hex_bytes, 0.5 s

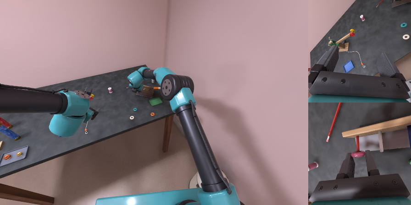R -136 636 771, -5 88 48, 93 22 -30, 29. L -326 439 408, -17 50 85, 77 61 -21, 94. Camera 703, 0 71 70, 100 0 0

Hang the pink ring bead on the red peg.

8F78198F5800800800FFF800800800800800800000
